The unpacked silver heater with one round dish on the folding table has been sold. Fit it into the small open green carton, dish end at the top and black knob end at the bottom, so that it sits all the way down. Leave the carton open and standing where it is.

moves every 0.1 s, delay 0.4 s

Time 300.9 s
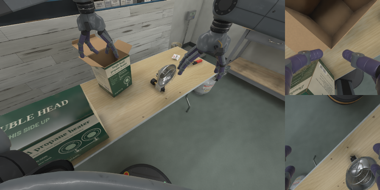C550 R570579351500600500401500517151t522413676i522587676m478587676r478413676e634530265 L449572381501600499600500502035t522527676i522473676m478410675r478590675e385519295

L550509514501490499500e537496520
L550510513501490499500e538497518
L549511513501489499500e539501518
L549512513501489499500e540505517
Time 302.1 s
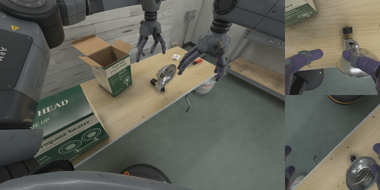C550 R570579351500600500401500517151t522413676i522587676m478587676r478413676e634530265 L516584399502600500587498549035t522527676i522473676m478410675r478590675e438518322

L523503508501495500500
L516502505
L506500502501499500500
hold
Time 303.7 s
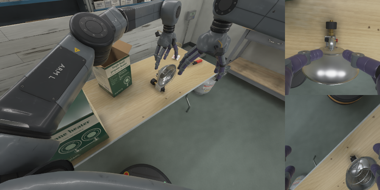C550 R570579351500600500401500517151t522413676i522587676m478587676r478413676e634530265 L538600405503600502579497562035t522527676i522473676m478410675r478590675e467533324

L500523500
L500518500
L501512500
L500507500
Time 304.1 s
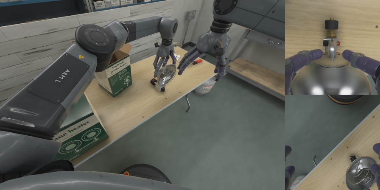C550 R570579351500600500401500517151t522413676i522587676m478587676r478413676e634530265 L539616405503600502579497561035t522527676i522473676m478410675r478590675e466540325

hold
hold
hold
hold
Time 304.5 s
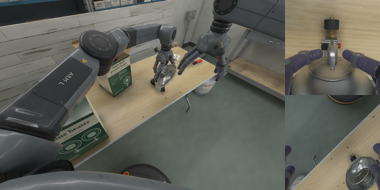C550 R570579351500600500401500517151t522413676i522587676m478587676r478413676e634530265 L539623405503600502579497561035t522527676i522473676m478410675r478590675e467544325

Lt500494500i500505500m500508501r500492501
hold
Lt500494500i500505500m500507501r500493501
Lt500494500i500505500m500505500r500495500
Lt500495500i500505500m500500501r500495500
Lt500495500i500505500m500499500r500495500
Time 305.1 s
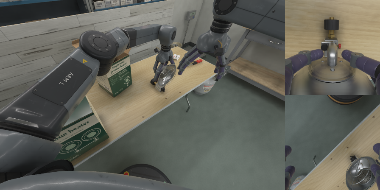C550 R570579351500600500401500517151t522413676i522587676m478587676r478413676e634530265 L539624405503600502579497561030t522524676i522475676m478415676r478585676e467544325

Lt500495500i500505500r500501500
Lt500499500i500501500r500499500
Lt500488495i500518493m500522505r500478504
Lt500477488i500533483m500543505r500456502
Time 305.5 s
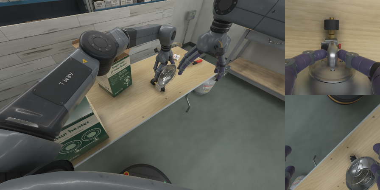C550 R570579351500600500401500517151t522413676i522587676m478587676r478413676e634530265 L539624405503600502579497561017t522517676i522481676m478417676r478579676e466544325

Lt500470483i500542475m500556502r500443499
Lm500553501
L500499500501500500500r500446499
Lm500551502
hold
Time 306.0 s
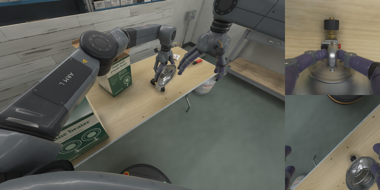C550 R570579351500600500401500517151t522413676i522587676m478587676r478413676e634530265 L539624405503600502579497561012t522514676i522483676m478421677r478577676e467544325

hold
hold
L500498499
L500497499
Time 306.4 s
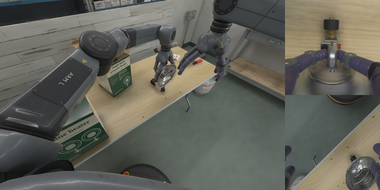C550 R570579351500600500401500517151t522413676i522587676m478587676r478413676e634530265 L539624405503600502579496561011t521514675i522484675m478422677r478575676e466544325

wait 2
L500491499
L499483498
L498473497
L496465493
L493454489500499500500e484470498
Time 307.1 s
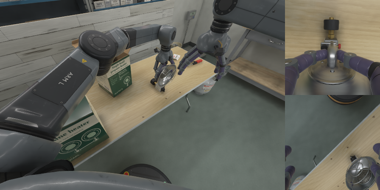C550 R570579351500600500401500517151t522413676i522587676m478587676r478413676e634530265 L539624405503600502579497561011t521514675i522484675m478422677r478575676e466544325

L490450486500498500500t501473485i500540477m499550502r500448499e480466497
L487448486500498500500e478468496
L485448486499498500500e479471494
L482447488499497500500e480472493
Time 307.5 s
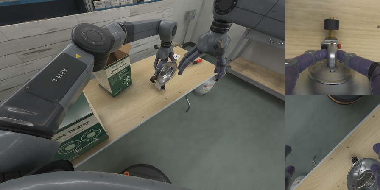C550 R570579351500600500401500517151t522413676i522587676m478587676r478413676e634530264 L538616403503600502579496561011t521514675i522484675m478422677r478575676e463538325

L480447488e480474492
L478447490499498500500e480477491
L476449493499497500500e483478490
L472451496
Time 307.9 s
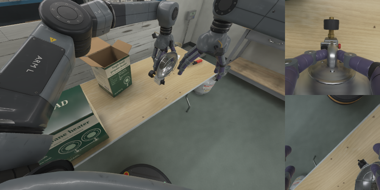C550 R570579351500600500401500517151t522413676i522587676m478587676r478413676e634530265 L533596398503600503577496563011t522514675i522484675m478422677r478575676e453524323

L469453498500498500500m499549502r499448499
L466455501500497500500
L464458503499497500500
L461462506499498500500
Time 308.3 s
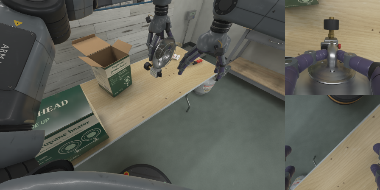C550 R570579351500600500401500517151t522413676i522587676m478587676r478413676e634530265 L523575394503600502575496566011t522514675i522484675m478422677r478575676e443514320

L459465508500498500500
L456470511500498500500
L454474513500498501500e490495495
L453480515500497501500e492497496
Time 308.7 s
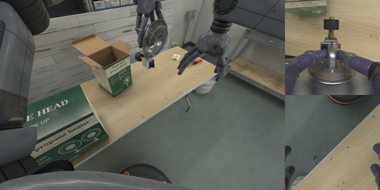C550 R570579351500600500401500517151t522413676i522587676m478587676r478413676e634530265 L509557395503600502572496569011t522514675i522484675m478422677r478575676e435508316

L453484515500497500500e491501498
L452489516500498500500e491503499
L452493516500498500500t501473486i499539478m499548502r499448499e492504500
L454497513500497501500e492505500
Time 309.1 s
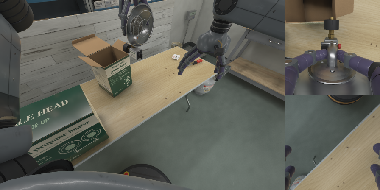C550 R570579351500600500401500517151t522413676i522587676m478587676r478413676e634530265 L489545400503600502570496571011t522514675i522484675m478422677r478575676e429506313

L458499511e493507500
L465501508500499500500e493505499
L470502506500498500500i499539478m499548502r499449499
L476501503
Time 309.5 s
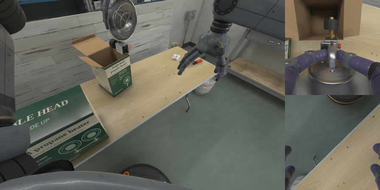C550 R570579351500600500401500517151t522413676i522587676m478587676r478413676e634530265 L468542407504600502568496574011t522514675i522484675m478422677r478575676e424507313

L482500501
L491498499
Lt501474486i499539478m499548502r499449499
L501494498i499539478m499548502r499449499
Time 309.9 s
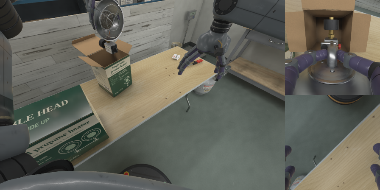C550 R570579351500600500401500517151t522413676i522587676m478587676r478413676e635530265 L452544412504600502565496576011t522514675i522484675m478422677r478575676e420510313

Li499539478m499548502r499449499
L500496498i499539478m499547502r499449499
L500500499i499539478m499547502r499449499
L501505501i499539478m499547502r499449499
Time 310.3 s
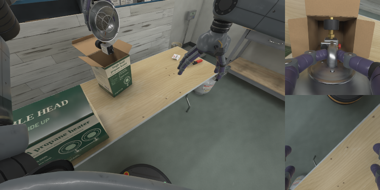C550 R570579351500600500401500517151t522413676i522587676m478587676r478413676e635530265 L446546413503600502565496576011t522514675i522484675m478422677r478575676e418510313

L502512501499501500500i499539478m499547502r499449499
L502517501i499539478m498547502r499449499
L501523500i499539478m498547502r499449499
L500527499i499539479m498547502r498449499
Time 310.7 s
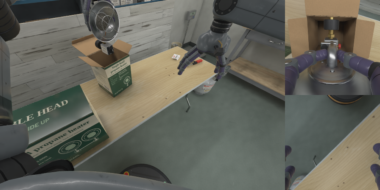C550 R570579351500600500401500517151t522413676i522587676m478587676r478413676e634530265 L446546413503600502565496576011t522514675i522484675m478422677r478575676e418511313

L499531498i499538479m498547502r498449499
L500534498i499538479m498547502r498450499
L501535498t501474487i499538479m498547502r498450499
L501535498i499538479m498547502r498450499e490509499
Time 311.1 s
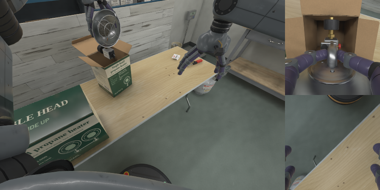C550 R570579351500600500401500517151t522413676i522587676m478587676r478413676e634530264 L447556414503600501566497575011t522514675i522484675m478422677r478575676e416514314

L500534498i499538479m498547502r498450499e491509498
L500534498i499538479m498547502r498450499e491515500
L500535498i499538479m498546502r498450499e492519502
L500534499i499538479m498546502r498450499e493517501
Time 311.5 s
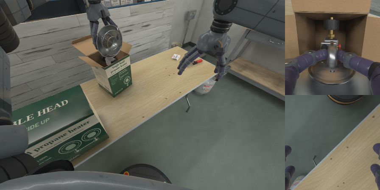C550 R570579351500600500401500517151t522413676i522587676m478587676r478413676e635530265 L447573414503600501566497575011t522514675i522484675m478422677r478575676e410519314

L500534499i499538479m498546502r498450499e495514501
L501533498i499538479m498546502r498450499e497512502
L501531498i499538479m498546502r498450499e498512502
L501528499i499538479m498546502r498450499e499512502
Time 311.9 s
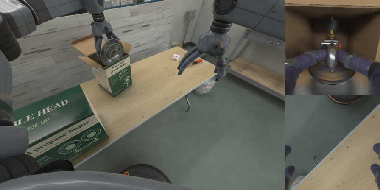C550 R570579351500600500401500517151t522413676i522587676m478587676r478413676e635530265 L447591414503600501566497575011t522514675i522484675m478422677r478575676e406526314

L500523499i498538479m498546502r498450499e499509501
L500518498i498538479m498546502r498450499e499507501
L501514498t501475487i498538479m498546502r498450499e500505501
L501510498i498538479m498546502r498450499e501505502
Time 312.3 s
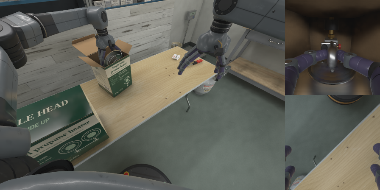C550 R570579351500600500401500517151t522413676i522587676m478587676r478413676e634530265 L447608414503600501566497575011t522514675i522484675m478422677r478575676e405532315

L501505499i498538479m498546502r498450499e501502501
L500502499i498538479m498546502r498450499e500501500
Li498538479m498546502r498450499
Li498538480m498546502r498450499
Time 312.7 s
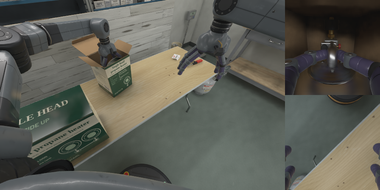C550 R570579351500600500401500517151t522413676i522587676m478587676r478413676e635530265 L447620414503600501566497575011t522514675i522484675m478422677r478575676e405536316

Li498538480m498546502r498450499
Li498538480m498545502r498451499
Li498538479m498545502r498451499
Li498538479m498545502r498451499
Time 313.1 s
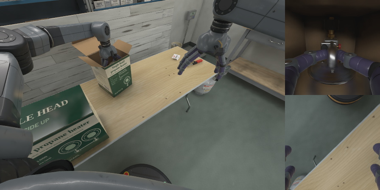C550 R570579351500600500401500517151t522413676i522587676m478587676r478413676e634530265 L447623414503600501566497575011t522514675i522484675m478422677r478575676e405538317

L501495498i498537479m498545502r498451499
Li498537480m498545502r498451499
Li498537480m498545502r498451499
Li498537480m498545502r498451499
Lt502475488i498537480m498545502r498451499
Li498537480m498545502r498451499
Lt500515499i500492499m500500502r500503501
Lt499511497i500493499m500503503r500501502
Lt499509495i500493498m500505503r500499502
Lt500516500i500490500m500503503r500500502
L500502498t500511502i500488501m500501501r500502500
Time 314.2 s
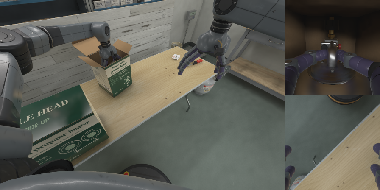C550 R570579351500600500401500517151t522413676i522587676m478587676r478413676e634530265 L447623414503600501566497575011t522514675i522484675m478422677r478575676e405538316

Lt500507504i500490502m500497500r500505500
hold
Lt500498501m500494497r500502499
L500504500m500494497r500499499
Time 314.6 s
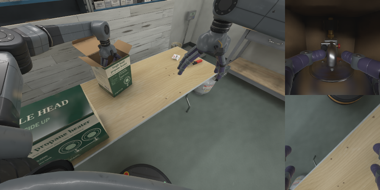C550 R570579351500600500401500517151t522413676i522587676m478587676r478413676e634530265 L447621415503600502566497575032t521527672i522476674m478421679r478579678e405537317

L500504500m500496498
Lt501501500i500499500m500499499r500501499
Lm500501500
hold
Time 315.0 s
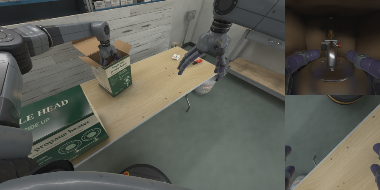C550 R570579351500600500401500517151t522413676i522587676m478587676r478413676e634530265 L447621414503600501566497575048t521534676i522467676m478417678r478584677e405537317

Li500499500
hold
L499500501
hold
L500500500
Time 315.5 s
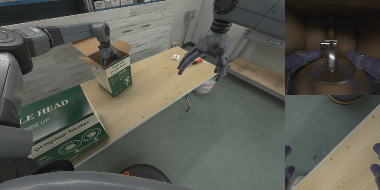C550 R570579351500600500401500517151t522413676i522587676m478587676r478413676e634530265 L447623414503600501566497575049t522534675i522466676m478414676r478583676e405538317

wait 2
L499494500
L499488501
L499480501
L499475500
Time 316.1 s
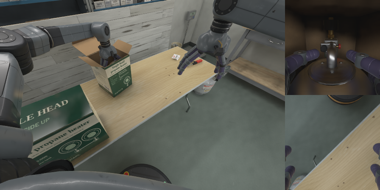C550 R570579351500600500401500517151t522413676i522587676m478587676r478413676e634530265 L447623414503600501566497575049t522534675i522466676m478414676r478584676e405538317

L499468500
L500462500
L500457500e503482497
L500455500
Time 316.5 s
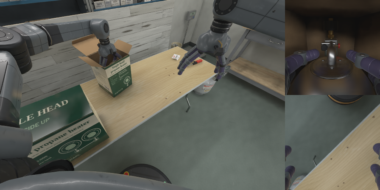C550 R570579351500600500401500517151t522413676i522587676m478587676r478413676e634530265 L446618415503600501566497575050t522534675i522466676m478414676r478584676e405536316

L500454499
L500455497
L500456493
L500459488
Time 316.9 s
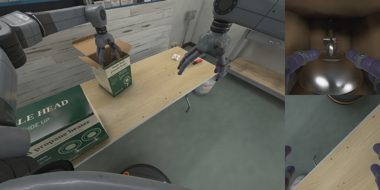C550 R570579351500600500401500517151t522413676i522587676m478587676r478413676e634530265 L446602415503600501566497575050t522534675i522465676m478414676r478584676e405530315

L499464484
L500469481
L500476482
L500483485e493490490
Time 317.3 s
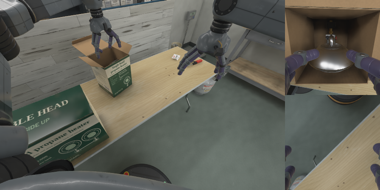C550 R570579351500600500401500517151t522413676i522587676m478587676r478413676e634530265 L446582413503600502566497575050t522534675i522465676m478414676r478584676e406523313

L500491491
hold
hold
hold
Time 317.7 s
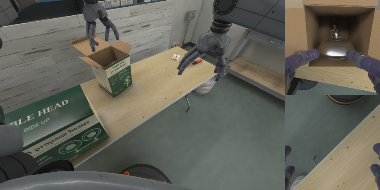C550 R570579351500600500401500517151t522413676i522587676m478587676r478413676e634530265 L446568406503600502566496575050t522534675i522465676m478414676r478584676e401518309

hold
hold
hold
hold
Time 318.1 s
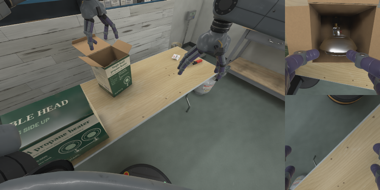C550 R570579351500600500401500517151t522413676i522587676m478587676r478413676e634530265 L446565404503600501566497575050t522534675i522465676m478414676r478584676e400516307

hold
hold
hold
hold
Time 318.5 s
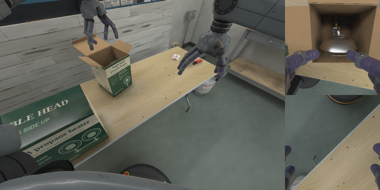C550 R570579351500600500401500517151t522413676i522587676m478587676r478413676e634530265 L446565404503600501566497575050t522534675i522465676m478414676r478584676e401516307

hold
hold
hold
hold
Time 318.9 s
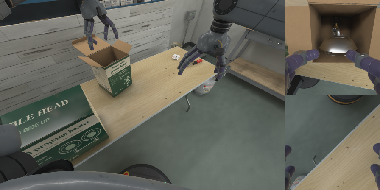C550 R570579351500600500401500517151t522413676i522587676m478587676r478413676e634530265 L446566404503600501566497575050t522534675i522465676m478414676r478584676e401516307

done
